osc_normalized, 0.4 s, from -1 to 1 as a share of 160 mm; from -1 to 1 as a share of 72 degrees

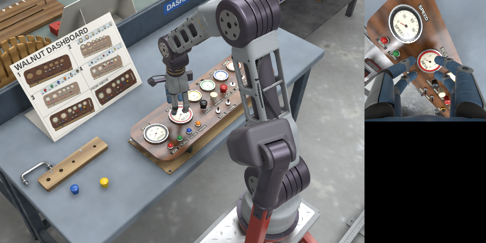R 715 -92 144, -1 -2 -100, 86 -52 0, 38, tips 18 -27 147, 18 27 146, -18 27 146, -18 -27 147. Base. Camera 0 626 1184, 46 -48 -74, -72 -69 0

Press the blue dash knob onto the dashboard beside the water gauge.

[0.108, 0.636, -0.090, -0.004, 0.003, 0.119, 0.40, 0.000, 0.000, 0.000, 0.000, 0.000, 0.000, 0.000, 0.000, 0.000, 0.000, 0.000, 0.000, 0.000, 0.000, 0.000]
